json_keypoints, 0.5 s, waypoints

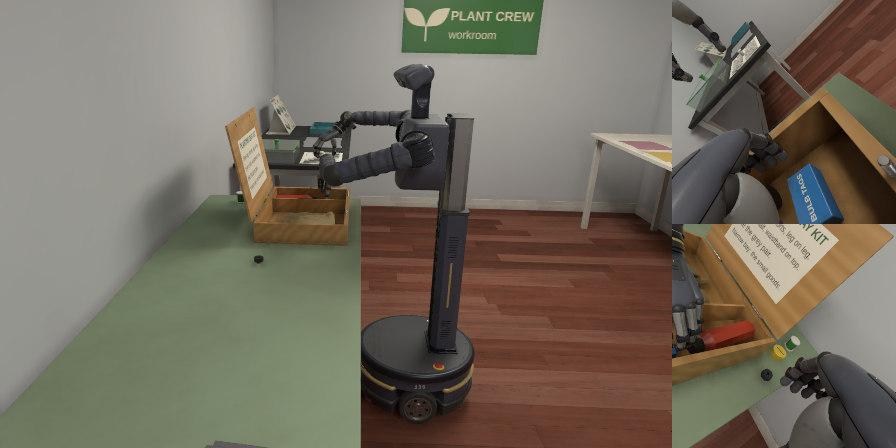R 460 -502 1013, 12 7 -99, 85 51 14, 72, tips 15 3 125, 21 90 125, 4 90 126, -13 91 122, -27 91 109. L 432 -263 877, 9 -9 -99, -2 100 -9, 76, tips 15 -1 125, 21 -92 125, 4 -92 125, -13 -92 122, -28 -95 107. Base. Camera 275 2169 1588, 4 -94 -33, -100 -5 2
{"right": {"points": [444.7, -511.2, 1131.3, 420.5, -525.8, 1005.9, 498.7, -478.9, 1019.2], "thumb": [14.7, 3.0, 124.7], "index": [21.3, 90.2, 125.4], "middle": [3.9, 90.3, 125.5], "ring": [-12.9, 90.9, 121.9], "little": [-27.2, 91.1, 108.5]}, "left": {"points": [420.8, -252.2, 995.6, 431.0, -215.1, 872.3, 433.3, -310.3, 880.9], "thumb": [14.9, -1.5, 124.5], "index": [21.3, -92.0, 125.5], "middle": [4.0, -92.3, 125.2], "ring": [-12.9, -92.4, 121.7], "little": [-27.6, -94.5, 107.2]}, "base": [0.0, 0.0, 0.000]}

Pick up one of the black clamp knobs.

{"right": {"points": [444.8, -511.2, 1131.2, 420.7, -525.8, 1005.8, 498.8, -479.0, 1019.1], "thumb": [14.7, 2.8, 124.7], "index": [21.3, 90.4, 125.4], "middle": [3.9, 90.4, 125.6], "ring": [-12.9, 90.8, 121.8], "little": [-27.4, 92.0, 108.2]}, "left": {"points": [426.2, -232.3, 1076.7, 434.3, -194.7, 953.4, 441.1, -289.8, 962.0], "thumb": [15.0, -2.1, 124.5], "index": [21.3, -92.2, 125.5], "middle": [4.0, -92.5, 125.2], "ring": [-12.8, -92.6, 121.7], "little": [-27.5, -94.7, 107.3]}}
